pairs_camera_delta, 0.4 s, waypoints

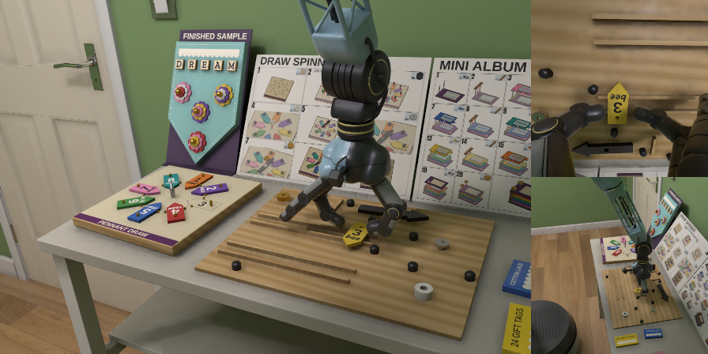R 161 91 914, 7 91 41, -85 -16 50, 41, tips 0 -33 158, 30 125 157, 0 31 160, -30 124 157. Camera 495, -8 -91 -40

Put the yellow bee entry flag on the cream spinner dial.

position x=+1 y=+9 z=+4 rotation rx=+0.1 ry=+0.0 rz=-0.1 grip=-7 thumb thumb_x=+0 thumb_y=+3 thumb_z=-1 index index_x=+0 index_y=-1 index_z=+1 middle middle_x=+0 middle_y=-4 middle_z=-1 ring ring_x=+0 ring_y=+0 ring_z=+0
